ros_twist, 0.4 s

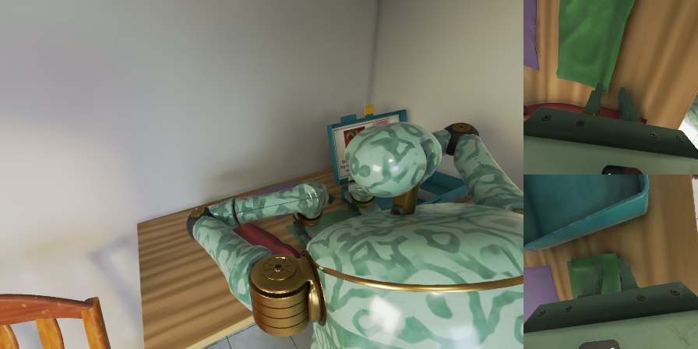R 515 -126 27, 35 -26 -90, -92 -24 -29, 27. L 463 82 28, 33 -10 -94, -92 -23 -30, 28. Base. Camera -150 305 544, 91 -14 -40, -18 -98 -8

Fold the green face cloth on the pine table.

right_twist: {linear: {x: -0.003, y: -0.003, z: 0.035}, angular: {x: -0.07, y: 0.27, z: 0.00}}
right_gripper: {position: 0.030}
left_twist: {linear: {x: -0.003, y: 0.001, z: 0.036}, angular: {x: -0.06, y: 0.28, z: 0.01}}
left_gripper: {position: 0.032}
cmd_vel: {linear: {x: 0.000, y: 0.000}, angular: {z: 0.000}}
